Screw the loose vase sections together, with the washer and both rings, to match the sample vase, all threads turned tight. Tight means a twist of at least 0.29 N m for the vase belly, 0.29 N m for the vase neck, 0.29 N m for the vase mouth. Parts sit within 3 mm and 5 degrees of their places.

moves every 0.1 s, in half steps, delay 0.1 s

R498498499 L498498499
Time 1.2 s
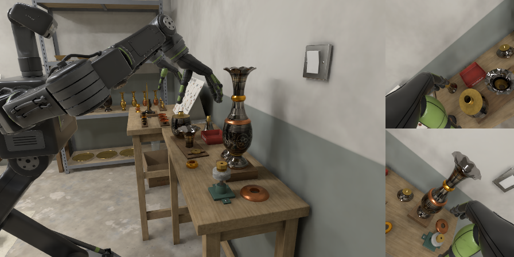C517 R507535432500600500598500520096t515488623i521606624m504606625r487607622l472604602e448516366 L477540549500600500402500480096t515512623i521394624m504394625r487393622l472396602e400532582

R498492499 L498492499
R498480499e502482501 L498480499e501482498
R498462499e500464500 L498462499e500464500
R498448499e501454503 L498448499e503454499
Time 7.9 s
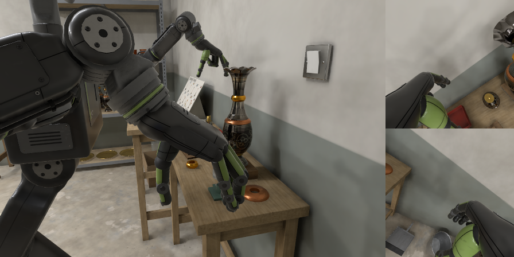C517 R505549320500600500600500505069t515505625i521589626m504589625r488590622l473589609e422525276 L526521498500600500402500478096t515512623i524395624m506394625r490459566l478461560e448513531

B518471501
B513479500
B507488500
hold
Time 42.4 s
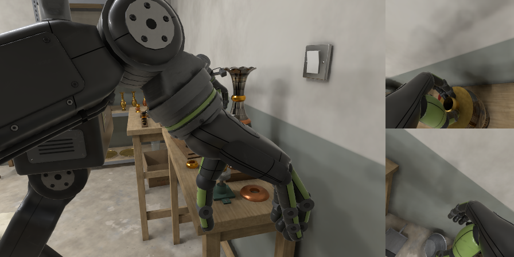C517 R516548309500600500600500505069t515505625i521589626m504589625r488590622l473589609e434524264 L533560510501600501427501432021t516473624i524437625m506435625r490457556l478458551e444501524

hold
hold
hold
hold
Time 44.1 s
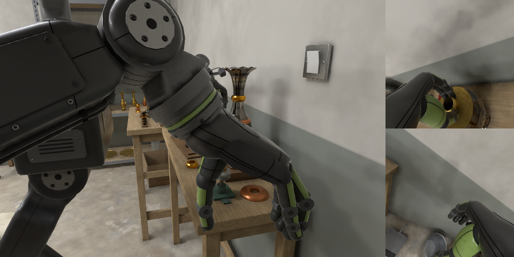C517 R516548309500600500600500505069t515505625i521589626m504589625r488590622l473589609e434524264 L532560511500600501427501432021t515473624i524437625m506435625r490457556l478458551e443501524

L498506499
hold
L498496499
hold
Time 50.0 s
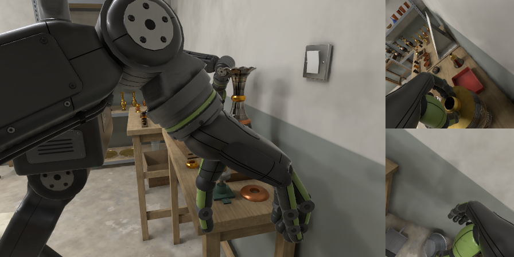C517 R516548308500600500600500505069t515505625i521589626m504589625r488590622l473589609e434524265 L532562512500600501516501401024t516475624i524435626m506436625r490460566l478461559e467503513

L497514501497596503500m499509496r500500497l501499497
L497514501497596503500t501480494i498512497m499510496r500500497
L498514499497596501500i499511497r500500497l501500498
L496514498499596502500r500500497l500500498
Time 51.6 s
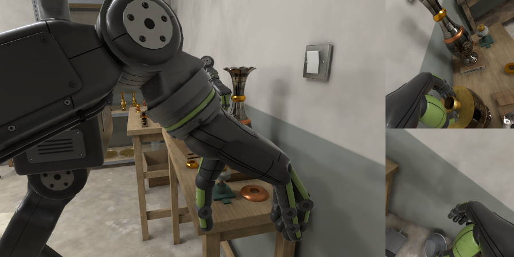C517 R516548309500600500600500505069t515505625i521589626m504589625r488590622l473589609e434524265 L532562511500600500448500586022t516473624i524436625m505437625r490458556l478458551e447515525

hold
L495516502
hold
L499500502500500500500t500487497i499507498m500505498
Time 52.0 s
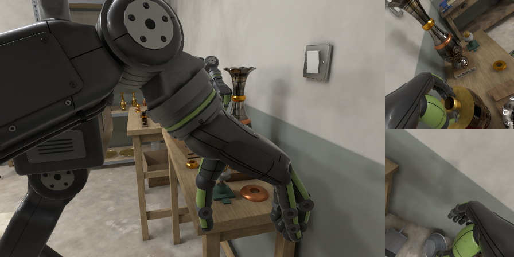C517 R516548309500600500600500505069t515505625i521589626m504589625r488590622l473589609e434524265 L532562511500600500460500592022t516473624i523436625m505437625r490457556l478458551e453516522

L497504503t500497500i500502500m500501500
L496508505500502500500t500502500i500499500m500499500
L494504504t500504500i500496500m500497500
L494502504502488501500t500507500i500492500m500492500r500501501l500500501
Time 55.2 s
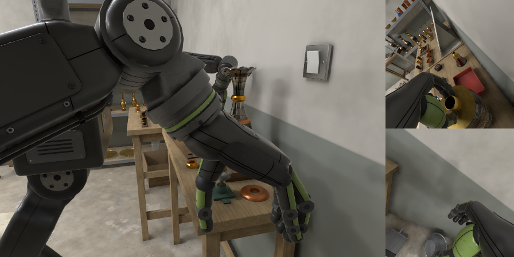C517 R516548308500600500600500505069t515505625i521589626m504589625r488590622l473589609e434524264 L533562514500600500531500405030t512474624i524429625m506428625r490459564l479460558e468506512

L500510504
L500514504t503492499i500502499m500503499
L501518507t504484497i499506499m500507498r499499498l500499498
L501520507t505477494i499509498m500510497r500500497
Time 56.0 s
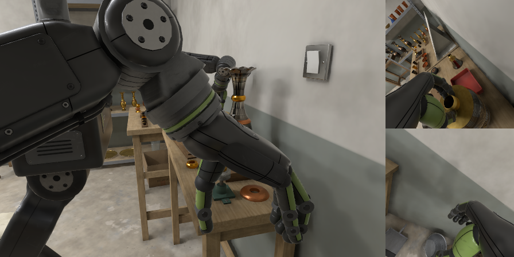C517 R516548308500600500600500505069t515505625i521589626m504589625r488590622l473589609e434524264 L533562514500600500516500401022t511470623i523432624m506433624r490459561l479460555e467506513

L499516502499598502500i499509498m500506498r500499497l500500498
L500514500499598502500
L500514500497598501500t503482494l500499498
L503514499497598501500r499499498
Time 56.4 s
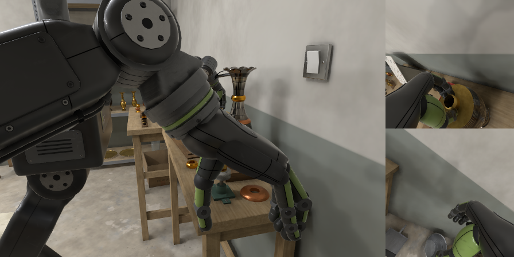C517 R516548309500600500600500505069t515505625i521589626m504589625r488590622l473589609e434524265 L533562515500600500449500414022t513469623i523431624m506433623r490459558l479459553e451508522

L501516498497598501500
L500516500499598502500
L500516500499598502500t502482495r500499499l500500499
L500516500497596501500
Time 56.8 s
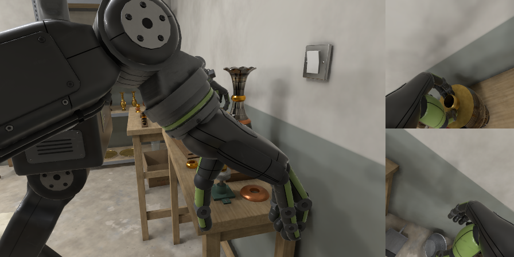C517 R516548309500600500600500505069t515505625i521589626m504589625r488590622l473589609e434524265 L533562515499600500405499468022t513469623i523431624m506433623r490458556l478459552e437511527

L500516500498596499500
L500516500498598499500
L500516500498598499500
L500516500497598501500
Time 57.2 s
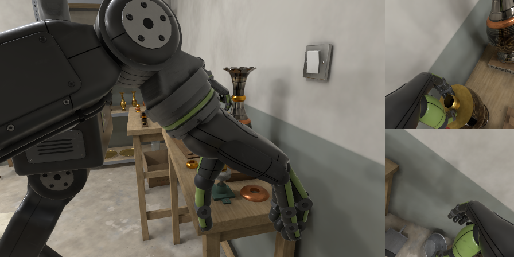C517 R516548309500600500600500505069t515505625i521589626m504589625r488590622l473589609e434524264 L533562515499600500407500537022t512469623i523431624m506433624r490457556l478459551e436514527

L499516497499598502500
L498516499498592499500
L496516498498560499500
hold
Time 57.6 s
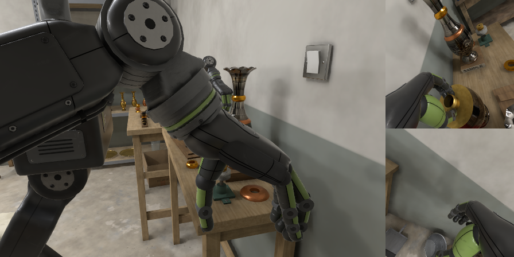C517 R516548309500600500600500505069t515505625i521589626m504589625r488590622l473589609e434524264 L534562515500600499449501586022t512468623i523431625m506432624r490457556l478459551e451517523

Lt505483494
hold
L499500502500500500500t504487496i499507499m500506499
L497502501t501496499i500502500m500502500
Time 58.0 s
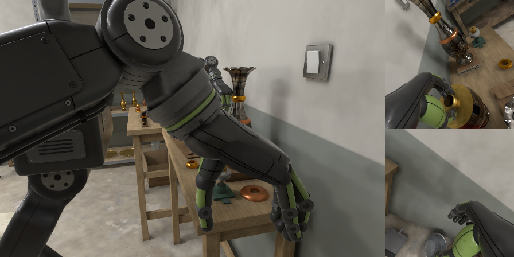C517 R516548309500600500600500505069t515505625i521589626m504589625r488590622l473589609e434524264 L534562514500600500452500588022t512468623i523431625m506432624r490457556l478459551e453517522

L496506498498502499500t499501500i500499500m500499500
L494502495t499503500i500497500m500496500
L494498495500494500500t499505500i500495500m500494500
L497498497502456501500t503513501i500491500m500491500r500502504l500501504
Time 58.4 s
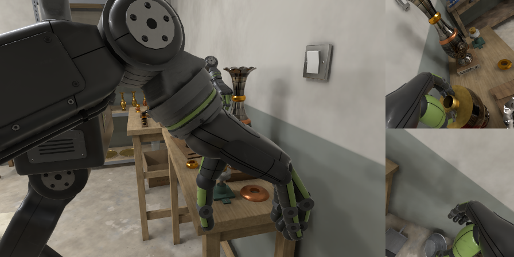C517 R516548309500600500600500505069t515505625i521589626m504589625r488590622l473589609e434524264 L533562514499600499452500588026t511471623i523429625m506429624r490457556l478459551e453517522

L498498499502416501500t504514501m500495501r500501504l500501503
L496498500500404500500t504510501i500492501m500499501r500502507l501502506
L498498499499408497500t502503500i500494501m500501501l501500503e436482515
L500498500501414498500t501499500r500500504l500500503
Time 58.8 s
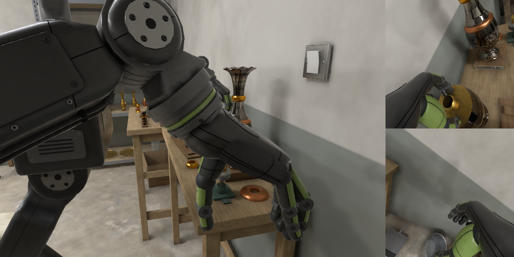C517 R516548309500600500600500505069t515505625i521589626m504589625r488590622l473589609e434524264 L533562514499600500412499548047t515484624i523420625m506424625r490459561l478460556e440517527

L500498500500416500500i500499500r500500502l500500502
L501500498500418500500i500501500r500500502
L501500498500416500500r500500502
L500500500501412503500r500500502l501500501e521502497
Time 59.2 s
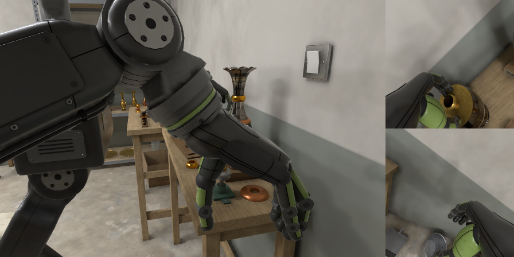C517 R516548309500600500600500505069t515505625i521589626m504589625r488590622l473589609e434524264 L533562514500600499401499489046t515483624i524419626m506424625r490459565l478460558e434514528

L499500502501408503500i500501500
L499500502502400501500i500501500
L502500501502392501500i500502500l500501501
L502500501501388503500e593486465
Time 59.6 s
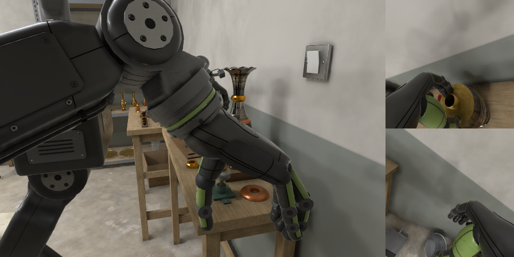C517 R516548309500600500600500505069t515505625i521589626m504589625r488590622l473589609e434525264 L533562514500600499432499427046t515483624i524420626m506424625r490459566l479460559e442513526

L500500500501388503500
L498500499501388503500e593488450
L498500499501402503500i500502500
L496500500500442504500e547492469
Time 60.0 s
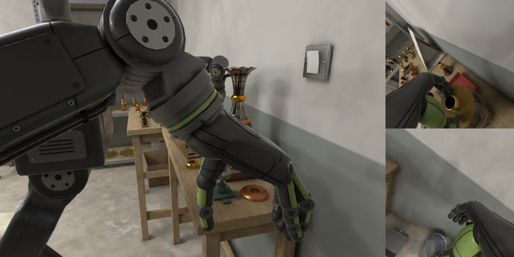C517 R516548309500600500600500505069t515505625i521589626m504589625r488590622l473589609e434524264 L533562514501600500506500400045t515483624i524422626m506424625r490459566l479461560e461511518

hold
hold
hold
L498500499500500500500t500492500i500509500m500508500
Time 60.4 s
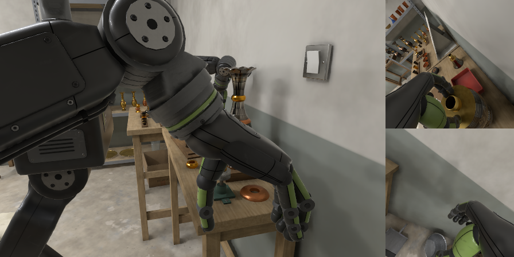C517 R516548309500600500600500505069t515505625i521589626m504589625r488590622l473589609e433524265 L533562514499600500523500403044t515483624i524423625m506424625r490459566l479461560e467510514

L503504499t500489500i500512500m500512500
L504508500499500497500t500489500i500513500m500512500
L504512500t500490500i500507500m500505500
L503514499498512499500t500502500i499509499m500505500
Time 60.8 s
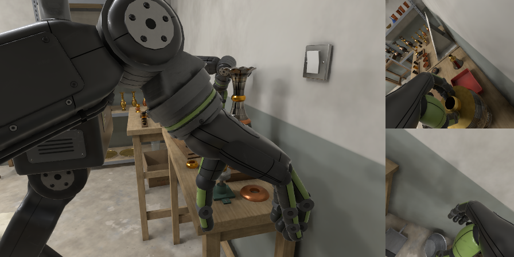C517 R516548309500600500600500505069t515505625i521589626m504589625r488590622l473589609e434524265 L534562514501600501523500403027t514475625i525430626m506435626r490459566l479461560e467510514

L500514500497548501500t501498499i499506498m500502499
L500516500497582503500t502490497i498510497m500506497r500500498l500499498
L501514498497598503500t503480494i498513496m500508496r500500497l501500497
L498514499497600501500t503477493m500510496l501499497
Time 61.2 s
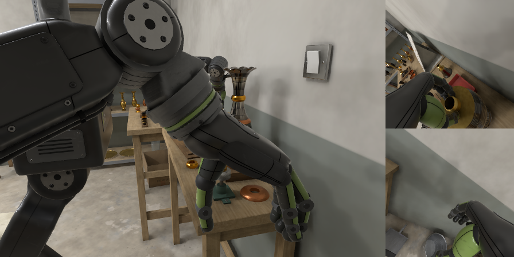C517 R516548309500600500600500505069t515505625i521589626m504589625r488590622l473589609e434524265 L534562514500600500483500401024t515474624i523434625m506436625r490459565l478461559e461510518

L498512499498598499500i499509498r500500497l501499497
L499512497497598501500t501480494m499511496r500500497
L499514497497600501500l500500498
L499516497497600501500r500500497l500500498
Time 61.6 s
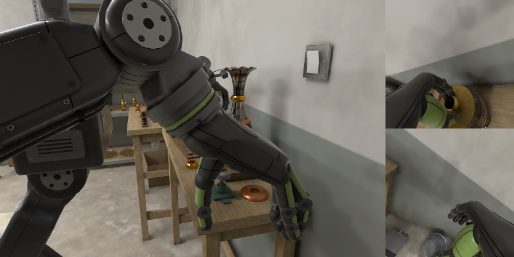C517 R516548309500600500600500505069t515505625i521589626m504589625r488590622l473589609e434524265 L534562514500600500423500437022t515473624i523434625m506437625r490459562l479460555e444513525

L498516499499598502500
L498516499499598502500t501480494r500499497l500499498
L498516499500598500500
L497516501500598500500
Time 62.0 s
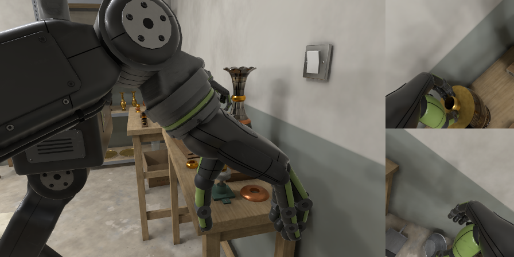C517 R516548309500600500600500505069t515505625i521589626m504589625r488590622l473589609e434524265 L534562514500600500400500503022t515473624i523435625m505437625r490459559l479460553e435515528

L498516499499598502500r500499498l500499498
L498518499499598502500
L498518499499598502500
L498518499499590502500t501480494r499499499
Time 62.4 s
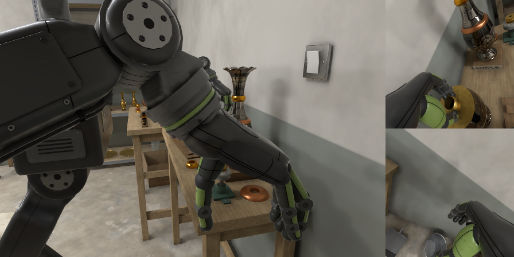C517 R516548309500600500600500505069t515505625i521589626m504589625r488590622l473589609e434524264 L534562514500600500426500568022t514473624i523435625m505437625r490458557l478458551e443518526

L498518499500556500500
Lt502480494i499510497m501509496
hold
L496518500499502502500
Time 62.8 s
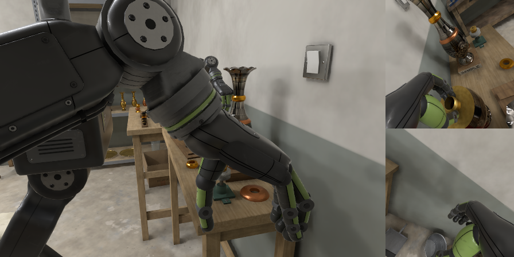C517 R516548309500600500600500505069t515505625i521589626m504589625r488590622l473589609e434524265 L534563514501600500452500588022t514473624i524435625m506437625r490457556l478458551e453519522

hold
hold
L499504502t502485496i499507498m500507497
L497506503t500496499i500502499m500502499
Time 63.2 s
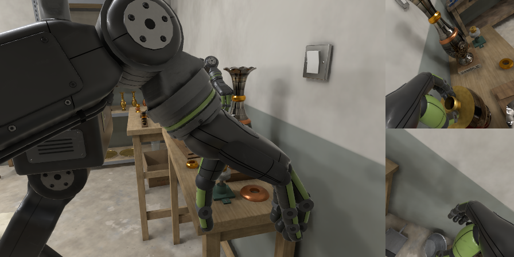C517 R516548309500600500600500505069t515505625i521589626m504589625r488590622l473589609e434524265 L534562514500600500453500588022t514473624i524435625m506437625r490457556l478458551e453519522

L495502502t500501500i500499500m500499500
L495498502500492500500t500504500i500496500m500497500
L495498502500454500500t500505500i500495500m500493500
L495498502500416500500t500510500i500490500m500487500r500502503l500501501
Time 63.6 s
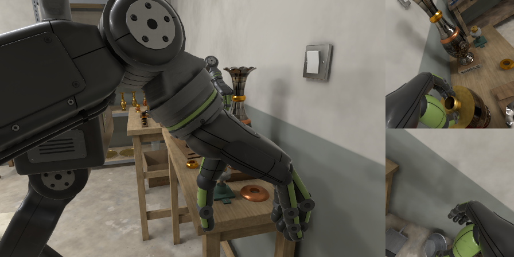C517 R516548309500600500600500505069t515505625i521589626m504589625r488590622l473589609e434524264 L534562514499600500447499585027t515476624i524433625m506434625r490457556l478458551e453519522

L495498502501404498500t500507500i500490500m500487500r500502506l501502505
L498498499499410497500t500503500i499491500m500489500r500501505l500502504
L501498498498414499500i499496501m500493501r500500503l501502504e458484510
Re500500500 L501498498500416500500i500499501m500499501r500500502l501502503
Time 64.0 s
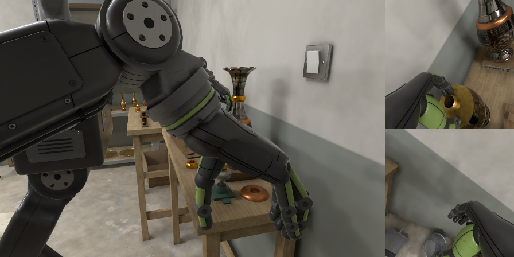C517 R516548309500600500600500505069t515505625i521589626m504589625r488590622l473589609e434524265 L534563514500600500406500534046t514483624i524422625m506420625r490459561l478460555e438518527

L501500498500418500500i500502501m500502501r500500502l501501503
L498500499500414500500i500503500m500505500r500500502
L497500501500410500500m500505500r500500502
L500502500500404500500m500504500r500500502l500500501
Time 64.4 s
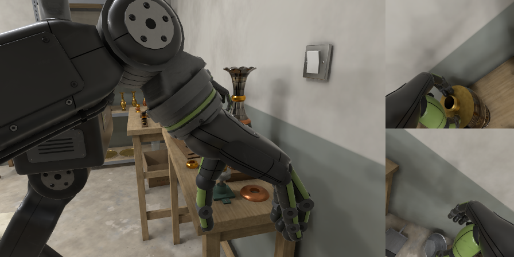C517 R516548309500600500600500505069t515505625i521589626m504589625r488590622l473589609e434524265 L534562514500600500404500472044t514482624i523424626m506422625r490459564l479462558e435516528

L500500500499396502500r500500502
L500500500501392503500l500499501e582492474
L499500502501388503500
L499500502501388503500e594492457
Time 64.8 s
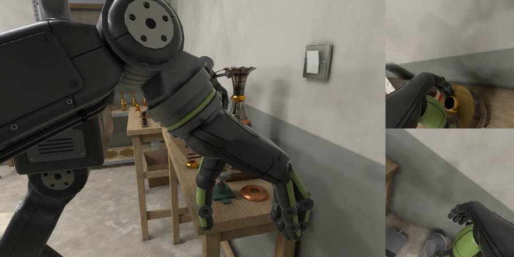C517 R516548309500600500600500505069t515505625i521589626m504589625r488590622l473589609e434524265 L534562514501600499450500414042t514482624i523424626m506425625r490459566l478461559e447516524

L498500499500388504500m500499500
L496500498500404504500e580486451
L496500498499446502500
hold
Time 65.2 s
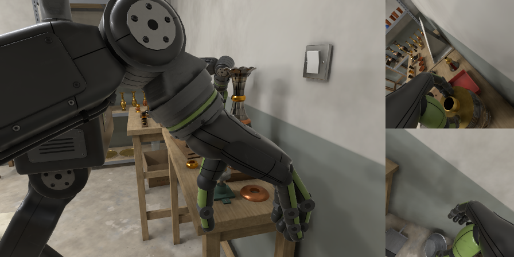C517 R516549309500600500600500505069t515505625i521589626m504589625r488590622l473589609e434524265 L534562514501600500520500402042t515482624i523424625m506425625r490459566l478461559e465514515

L496500500499498502500
hold
L497500501i501500500
Lt500491501i500510500m500509500
L498504499t501489501i500512500m500512500
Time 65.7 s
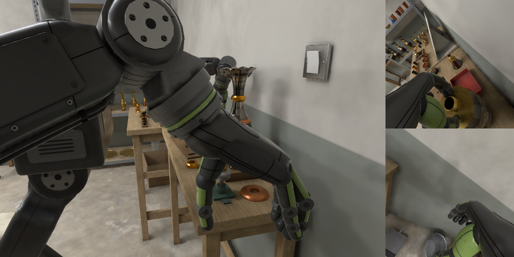C517 R516548309500600500600500505069t515505625i521589626m504589625r488590622l473589609e434525265 L534562514500600500523500403042t514482624i523425625m506424625r490459566l478461559e467513514

L498508499t500489501i500513500m500512500
L498512499t500495500i500507500m500505500
L499514502499514502500t500493499i500501499m500500499
L499516502499552502500t501495499i499504499m500503499
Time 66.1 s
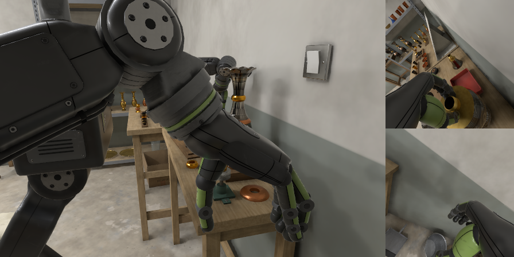C517 R516548309500600500600500505069t515505625i521589626m504589625r488590622l473589609e434524264 L534562514501600500523500403026t515475625i524434626m507434626r490459566l478461559e467513514

L499516502497584501500t501487497i499508498m499507498r500500499l500500499
L497514503499596502500t501481494i498513497m499512496r500500497l501500497
L497514501499598502500t501477492i498514496m499512495
L497514501499598502500r500500497
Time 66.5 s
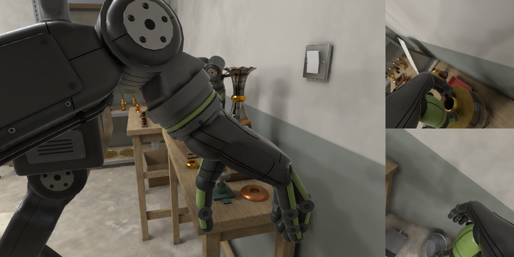C517 R516548309500600500600500505069t515505625i521589626m504589625r488590622l473589609e434524264 L534562514501600500472500404022t516473625i524436626m506435625r490459565l478461558e456514521

L496514500499598502500t500477493r500500497l501499498
L496514500499598502500i499512497l501499498
L496516500497598501500
L496516500497600501500r500499497l500500498
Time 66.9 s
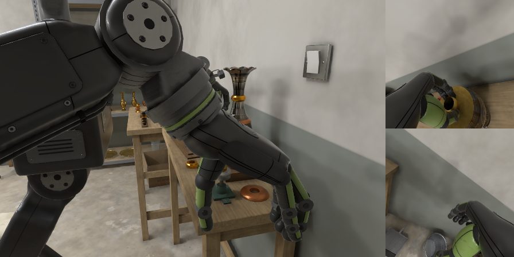C517 R516548309500600500600500505069t515505625i521589626m504589625r488590622l473589609e434525265 L534562514500600500416500445021t516473625i524436625m505436625r490459561l479460555e441516526

L495518502499598502500
L497518503499598502500
L497518503499598502500t501477493r500499497l500499498
L498518504499598502500
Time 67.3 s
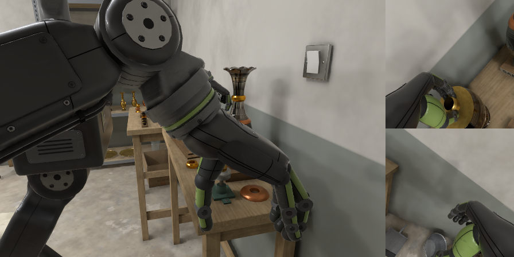C517 R516548309500600500600500505069t515505625i521589626m504589625r488590622l473589609e434524265 L534562513500600500401500514021t515473625i524437626m505436625r490458559l479460553e436518528

L498518504499598502500
L498518504500598500500
L498518504500586500500
L499516502500550500500
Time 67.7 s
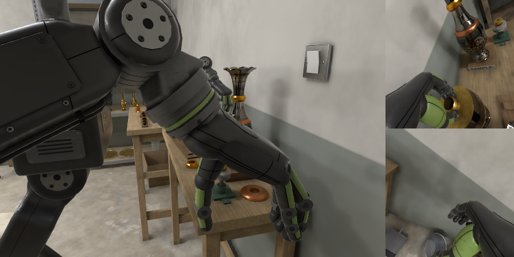C517 R516548309500600500600500505069t515505625i521589626m504589625r488590622l473589609e434525264 L534563513500600500434500575021t515473625i525437626m505436625r490458556l479459551e447520524

L499516502499518502500
Lt502477492r500499499l500499499
hold
L501502503500500500500t501485496i498507498m500507498
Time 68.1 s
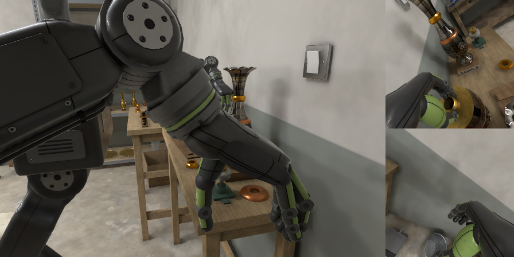C517 R516548309500600500600500505069t515505625i521589626m504589625r488590622l473589609e434525264 L534563513500600499452500588021t515473624i525437626m505436625r490457556l478458551e454521522

L501506503t500496500i500502500m500502500r500501500l500501501
Lt500502500i500498500m500499500r500501501l500501501
L500504504t500503500i500496500m500496500
L500502504500488500500t499506499i500491499m500493499r500500501l501500501
